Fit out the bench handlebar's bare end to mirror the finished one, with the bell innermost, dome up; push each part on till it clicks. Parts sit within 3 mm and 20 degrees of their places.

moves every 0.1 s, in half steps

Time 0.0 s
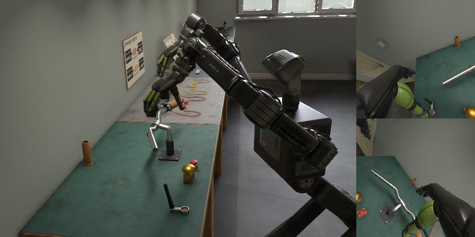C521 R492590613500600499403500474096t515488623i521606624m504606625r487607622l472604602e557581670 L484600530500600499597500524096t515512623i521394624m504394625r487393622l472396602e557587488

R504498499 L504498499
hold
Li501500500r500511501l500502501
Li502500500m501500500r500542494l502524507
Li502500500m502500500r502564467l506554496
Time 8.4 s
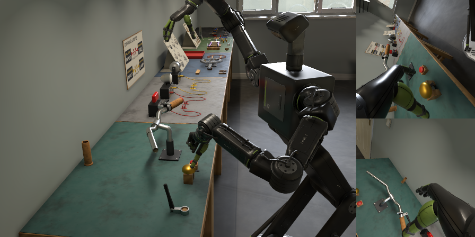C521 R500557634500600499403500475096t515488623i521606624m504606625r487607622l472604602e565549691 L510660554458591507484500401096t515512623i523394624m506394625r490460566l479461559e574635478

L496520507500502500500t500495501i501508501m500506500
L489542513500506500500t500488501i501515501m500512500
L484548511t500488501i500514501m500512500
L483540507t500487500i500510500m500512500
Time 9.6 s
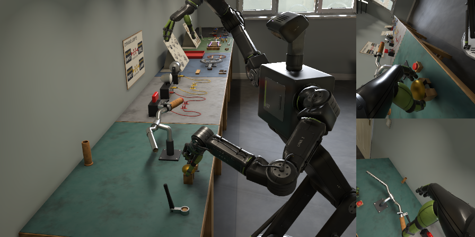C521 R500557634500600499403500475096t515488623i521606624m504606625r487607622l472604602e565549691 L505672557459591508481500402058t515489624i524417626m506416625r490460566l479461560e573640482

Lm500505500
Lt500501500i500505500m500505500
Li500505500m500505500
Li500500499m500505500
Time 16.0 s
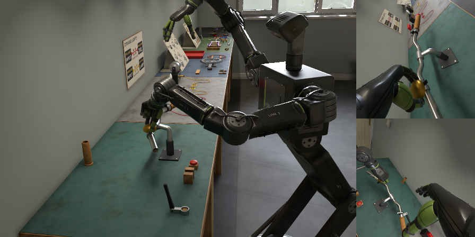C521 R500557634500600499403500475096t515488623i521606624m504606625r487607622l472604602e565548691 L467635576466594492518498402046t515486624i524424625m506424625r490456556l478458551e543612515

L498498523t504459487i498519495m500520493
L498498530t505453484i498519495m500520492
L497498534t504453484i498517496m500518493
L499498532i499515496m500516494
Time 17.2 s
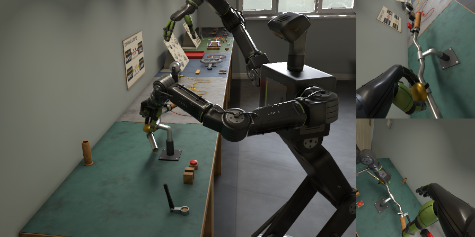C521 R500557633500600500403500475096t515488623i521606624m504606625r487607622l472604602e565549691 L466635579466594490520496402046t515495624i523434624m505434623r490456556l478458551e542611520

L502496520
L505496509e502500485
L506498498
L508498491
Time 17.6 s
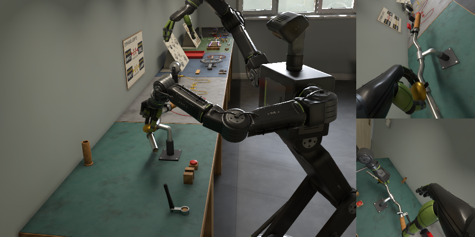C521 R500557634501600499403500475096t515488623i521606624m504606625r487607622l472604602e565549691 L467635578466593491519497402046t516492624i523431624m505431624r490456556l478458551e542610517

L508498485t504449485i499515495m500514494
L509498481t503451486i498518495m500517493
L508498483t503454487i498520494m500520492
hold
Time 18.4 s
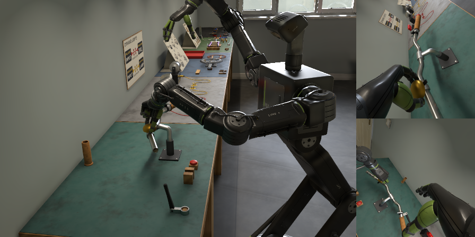C521 R500557634501600499403500475096t515488623i521606624m504606625r487607622l472604602e565548691 L467635576465593493518499402047t515486625i523423625m505424625r490456556l478458551e544612513

Lt500504500i500498500m500498500
Lt500506500i500497500m500497500
Lt500511499i500489500m500490499r500502504l501502503
Lt500506499i500489499m501490499r500503506l501503505
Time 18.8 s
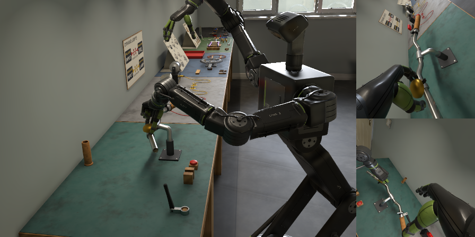C521 R500557634500600499403500475096t515488623i521606624m504606625r487607622l472604602e565548691 L468635575465594493518499402065t515494624i523414626m505415625r490458558l478459552e544612513

Lt500502500i500491499m502491499r500501504l501503505
Li500501500m501499500r500501505l500501505
Lt500498500m501503500r500501505
L504492499t500498500i500505500l500500503
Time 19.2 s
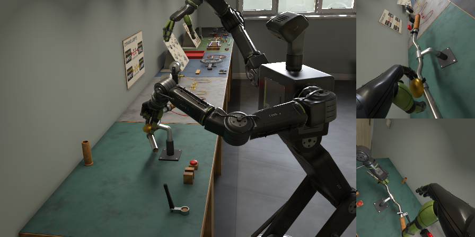C521 R500557634501600499403500475096t515488623i521606624m504606625r487607622l472604602e565549691 L468635575465594492518499402067t515494624i523412625m506412625r490460564l478461558e544612513

L509480502r500500502
L516464504r500500501
L522450504502496499500l501500501
L527448494504490499500
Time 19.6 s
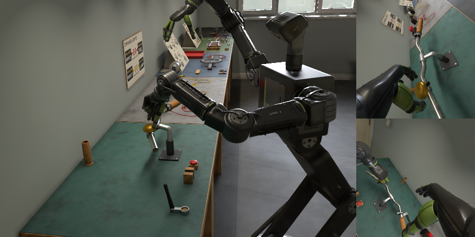C521 R500557634501600499403500475096t515488623i521606624m504606625r487607622l472604602e565549691 L471627576466594493520500402064t515493624i523414625m507413625r490460566l479461559e544609512

L534466465512472497500
L537488433519454494500
L538502416525446493500
L539504412527444494500
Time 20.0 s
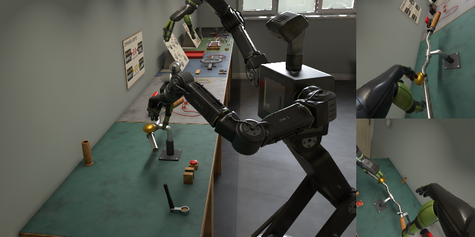C521 R500557634501600499403500475096t515488623i521606624m504606625r487607622l472604602e565548691 L477625564471595495546510412064t515493624i523414625m507413625r490460566l479461560e550613498

L542504413527442492500
L540504416525442493500
L538510416525442493500
L538516416525442493500e562518440
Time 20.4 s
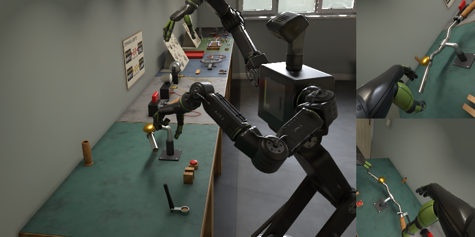C521 R500557634501600499403500475096t515488623i521606624m504606625r487607622l472604602e565549691 L486627546475597503579522443064t515493624i523414625m507413625r490460566l479461560e563620482

L537522419524442491500
L534530422524444491500
L530540425525444493500
L529544429525444493500
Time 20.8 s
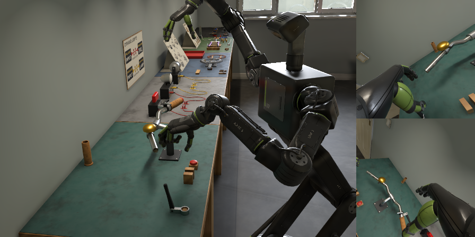C521 R500557634501600499403500475096t515488623i521606624m504606625r487607622l472604602e565549691 L494635527478597512597523490064t515493624i523414625m507413625r490460566l479461560e577625472

L527552434525446493500
L525558436523448493500
L522568440521448494500
L521574442521448494500
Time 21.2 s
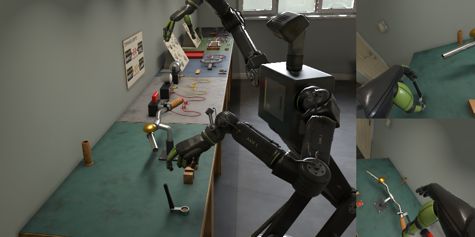C521 R500557634500600499403500475096t515488623i521606624m504606625r487607622l472604602e565549691 L498646516477595520595518527064t515493624i523414625m507413625r490460566l479461560e589631467

L521578442523448493500
L519576444523448493500
L518572447521452494500
L516564456517458495500
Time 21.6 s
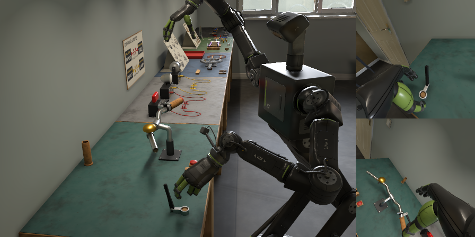C521 R500557634500600499403500475096t515488623i521606624m504606625r487607622l472604602e565549691 L502663504473592527578505562064t515493624i523414625m507413625r490460566l479461560e598638467

L512542469512472497500
L508522483506484498500
hold
L502502499
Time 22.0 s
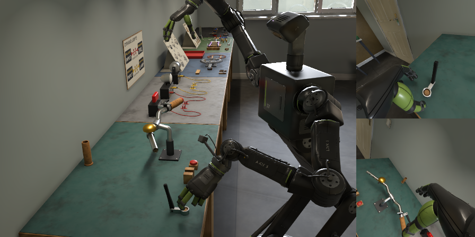C521 R500557634500600499403500475096t515488623i521606624m504606625r487607622l472604602e565549691 L503669499470591528568500573064t515493624i523414625m507413625r490460566l479461560e601640467

hold
L502498501500500500500
L501500502t500494500i500506500m500506500
L496520509m500511500
L490542517500502500500i500506500m500505500e491516511
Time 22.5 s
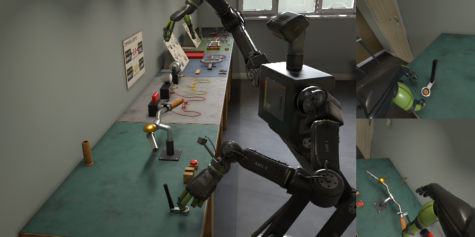C521 R500557634500600499403500475096t515488623i521606624m504606625r487607622l472604602e565548691 L502673501471591528569500573053t515488624i523419625m507421625r490460566l479461560e600641468

L487550520t500495500i500505500m500505500
L486546517498500501500
L489536513t500496500
L494524508t500493499i500503500m500503499r500500499l500500499
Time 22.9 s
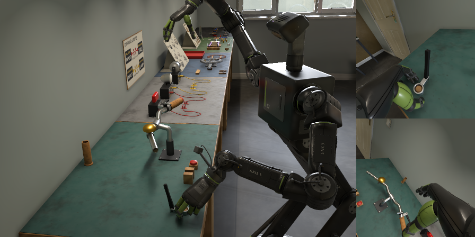C521 R500557634500600499403500475096t515488623i521606624m504606625r487607622l472604602e565549691 L499682504471592528569500572045t515484624i523423625m507423625r490460566l479461560e598646471

L497512505t500499500i500501500m500501500r500500501l500499500
Lt500493499i500504500m500504500r500500499l500500499
Lt500502501i500499501m500499502r500500501l500500501
hold
Lt500497500i500504500m499503501
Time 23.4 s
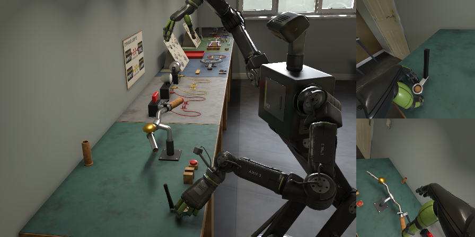C521 R500557634500600499403500475096t515488623i521606624m504606625r487607622l472604602e565549691 L499682504470591527569501573041t515481624i523424626m507425624r490460566l479461560e598647472

Lt500495500
Li500506500m500504501
Lt500496500i500505500
Lt500496500i500505500m500504500
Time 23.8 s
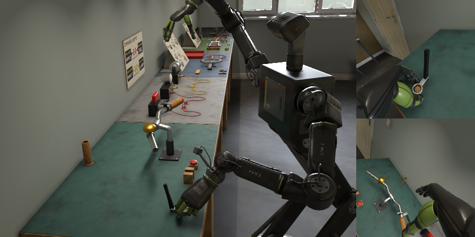C521 R500557634500600499403500475096t515488623i521606624m504606625r487607622l472604602e565549691 L499682504470591527569502573033t515477624i523431626m507427625r490460567l479461560e598647472

Lt500501500i500506500m500505500
Li500505500
Li501500500
Lm499504501
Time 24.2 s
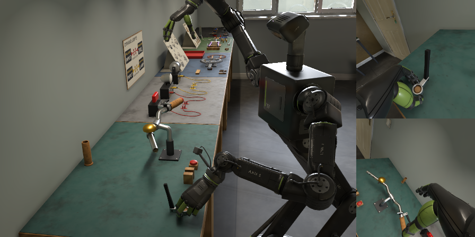C521 R500557634500600499403500475096t515488623i521606624m504606625r487607622l472604602e565549691 L499682504470591527569502573030t515478624i524435626m507430625r490460567l479461560e598647472

Lm499504501
hold
Lm500506500
hold
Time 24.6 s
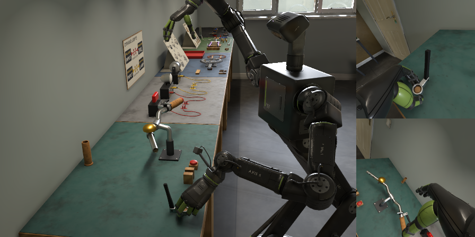C521 R500557634500600499403500475096t515488623i521606624m504606625r487607622l472604602e565549691 L499682504470591527569502573030t515478624i524434626m507433626r490460567l479461560e598647472

Li499500500m500506500
Lm499506500
hold
Lt500489498i500506498m499505498r500500498l500500499
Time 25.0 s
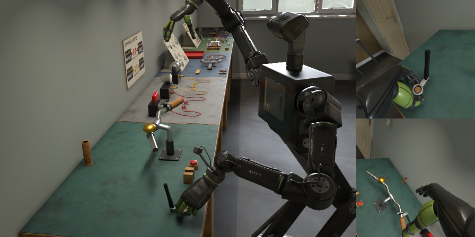C521 R500557634500600499403500475096t515488623i521606624m504606625r487607622l472604602e565549691 L498682504469591527569502573029t515478625i523434626m507436626r490460567l479461560e598647472

Lt501478495i499511497m499509496r500500497l501500497
L507504502t502470490i498514495m499513494
L507492502t503472491i498513496r500500497l501499497
L504476501i498514496m499514494r500500497l501500497
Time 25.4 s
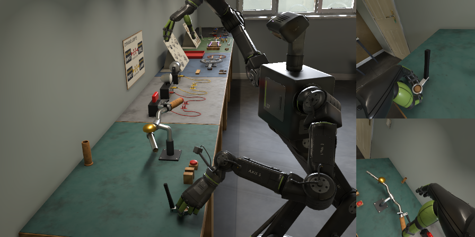C521 R500557634501600499403500475096t515488623i521606624m504606625r487607622l472604602e565549691 L499681504471592527569501573023t515474624i523436625m506436625r490460563l479460557e598647472

L501456502506500500500t503477493i499513496m499513495r500500497
L500444506513498501500t502479494i499512497m499512496r500500497l500500498
L497444511523494500500t502481495i499510497m500510496r500500497l500500498
L492450517535492500500t502479494i498511497m500511496l500500498
